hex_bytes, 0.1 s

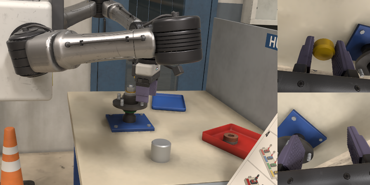R 43 317 1083, 0 100 1, -32 1 -95, 73. L 18 331 1408, 0 100 0, 29 0 -96, 33. Base. Camera 471, 2 28 96, 100 -6 0

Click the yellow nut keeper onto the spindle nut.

8948E886A7FB8156E73897829017B480C80E7E4FF7800800800
